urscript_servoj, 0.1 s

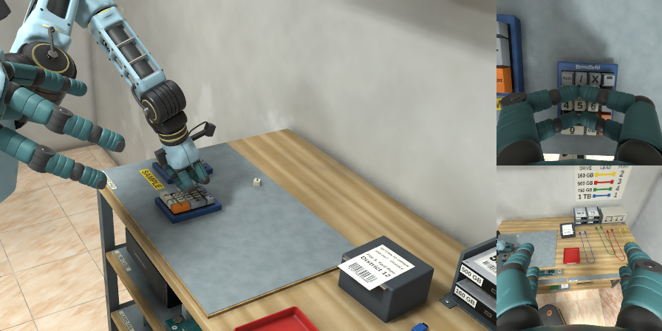R joints 77 36 -29 121 84 -84 112, 430 -33 464, 48 74 -48, 84 -55 -1, 112, tips 19 -66 131, 19 66 131, -19 66 131, -19 -66 131. L joints 53 137 -96 140 -118 45 -8, 182 511 50, 12 25 -96, 89 -45 0, 0, tips 19 6 109, 19 -7 109, -19 -8 108, -19 8 108. Torso joints 714. Base. Camera 805 -400 705, -41 78 -48, 87 49 5
servoj([1.3468, 0.6203, -0.5099, 2.1203, 1.4628, -1.4665, 1.9505]) # right
rq_move(0) # right
set_thumb([0.019, -0.066, 0.131]) # right
set_index([0.019, 0.066, 0.131]) # right
set_middle([-0.019, 0.066, 0.131]) # right
set_ring([-0.019, -0.066, 0.131]) # right
servoj([0.9246, 2.3922, -1.6714, 2.4471, -2.0674, 0.7884, -0.1371]) # left
rq_move(255) # left
set_thumb([0.019, 0.006, 0.109]) # left
set_index([0.019, -0.007, 0.109]) # left
set_middle([-0.019, -0.008, 0.108]) # left
set_ring([-0.019, 0.008, 0.108]) # left
set_torso([0.714])
set_base([0.000, 0.000, 0.0000])

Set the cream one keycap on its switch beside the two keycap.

servoj([1.3452, 0.6194, -0.5124, 2.1205, 1.4599, -1.4649, 1.9501]) # right
servoj([0.9578, 2.2756, -1.5974, 2.2436, -1.9033, 0.8853, -0.0982]) # left
rq_move(221) # left
set_thumb([0.019, 0.017, 0.109]) # left
set_index([0.019, -0.017, 0.109]) # left
set_middle([-0.019, -0.018, 0.109]) # left
set_ring([-0.019, 0.019, 0.109]) # left
set_base([0.000, 0.000, -0.0002])
